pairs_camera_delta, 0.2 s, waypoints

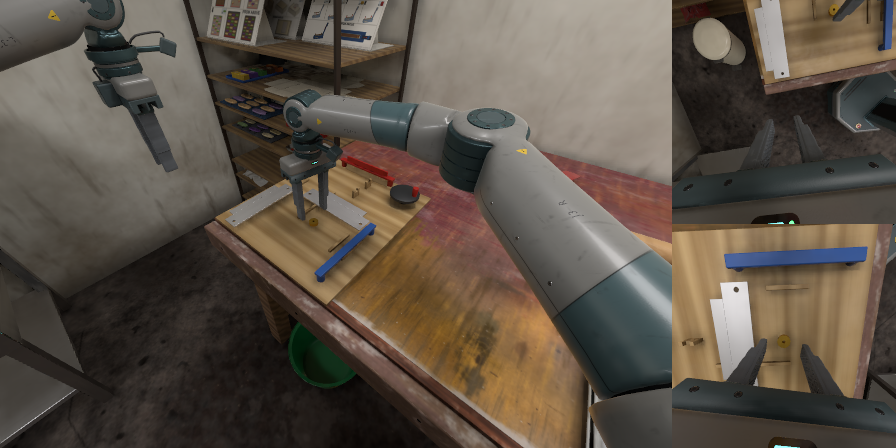R -64 -39 718, 0 74 67, -78 42 -46, 60. L -360 -132 559, 0 74 67, 73 46 -50, 35. Base. Head 0 42. Camera 517, 0 -74 -67

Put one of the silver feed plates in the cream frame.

R: position x=+0 y=+3 z=+3 rotation rx=+0.0 ry=-0.2 rz=-0.2 | L: position x=+0 y=+0 z=+0 | base forward=+0 left=+0 turn_left=+0.0 | head pan=-0.1 tilt=+0.0
